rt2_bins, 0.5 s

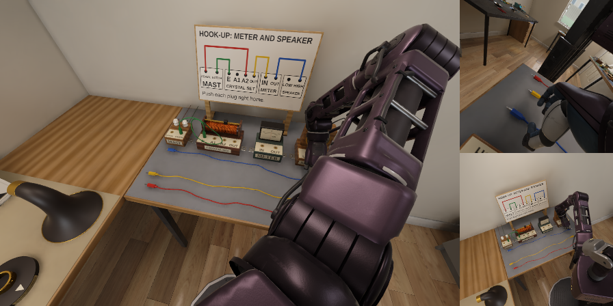R 140 -520 56, -13 -14 -98, -52 85 -5, 21, tips 14 16 90, 14 63 92, 6 37 63, -9 34 56, -18 33 50. Base. Head -46 49. Camera 104 -60 558, 46 -47 -75, -72 -70 0

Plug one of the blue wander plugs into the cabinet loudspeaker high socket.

0 128 128 124 122 139 144 188 128 128 128 128 128 128 128 128 128 128 128 128 128 128 128 128 128 128 128 128
